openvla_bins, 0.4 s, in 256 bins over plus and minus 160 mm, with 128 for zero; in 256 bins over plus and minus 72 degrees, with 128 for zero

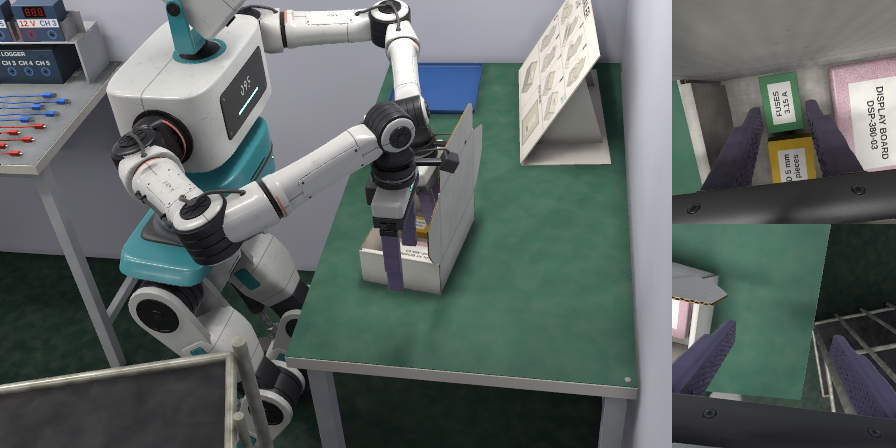R 109 60 1415, 12 78 62, -26 62 -74, 100. L 214 5 1739, 29 82 50, -40 58 -71, 46. Base. Camera 1118, -12 -78 -61

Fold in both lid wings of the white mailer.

128 128 128 128 128 128 199 127 121 123 128 128 128 104 128 128 128
